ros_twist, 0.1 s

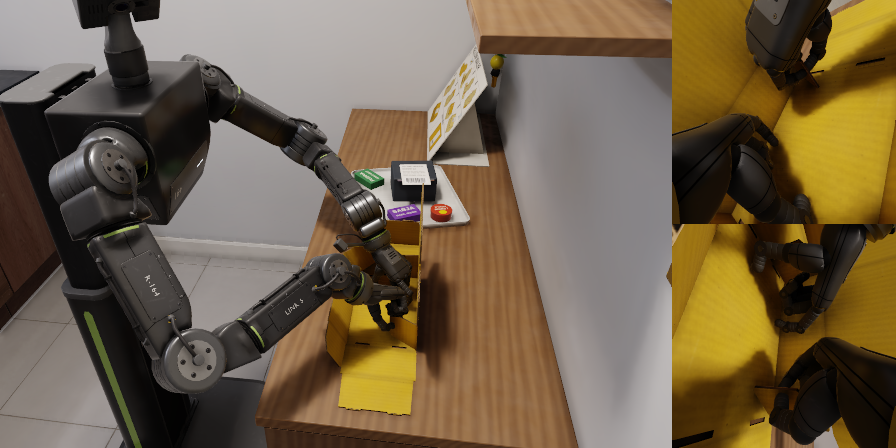R 534 -84 30, 45 -32 -83, 61 79 3, 0, tips 14 30 90, 16 42 92, 5 38 51, -8 36 47, -18 35 43. L 517 32 7, 0 0 -100, -81 58 0, 41, tips 16 -5 95, 12 -80 95, 5 -37 62, -9 -34 56, -18 -33 50. Base. Camera 526 -857 801, -12 82 -56, 99 13 -2

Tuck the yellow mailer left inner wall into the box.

right_twist: {linear: {x: 0.000, y: 0.000, z: 0.000}, angular: {x: 0.00, y: 0.00, z: 0.00}}
right_gripper: {position: 0.000}
right_thumb: {thumb_x: 0.000, thumb_y: 0.000, thumb_z: 0.000}
right_index: {index_x: 0.000, index_y: 0.000, index_z: 0.000}
right_middle: {middle_x: 0.000, middle_y: 0.000, middle_z: 0.000}
right_ring: {ring_x: 0.000, ring_y: 0.000, ring_z: 0.000}
right_little: {little_x: 0.000, little_y: 0.000, little_z: 0.000}
left_twist: {linear: {x: -0.002, y: 0.006, z: 0.203}, angular: {x: -0.07, y: -0.10, z: 0.08}}
left_gripper: {position: 0.040}
left_thumb: {thumb_x: -0.023, thumb_y: -0.091, thumb_z: -0.016}
left_index: {index_x: 0.001, index_y: 0.107, index_z: 0.015}
left_middle: {middle_x: 0.000, middle_y: 0.000, middle_z: 0.000}
left_ring: {ring_x: 0.000, ring_y: 0.000, ring_z: 0.000}
left_little: {little_x: 0.000, little_y: 0.000, little_z: 0.000}
cmd_vel: {linear: {x: 0.000, y: 0.000}, angular: {z: 0.00}}
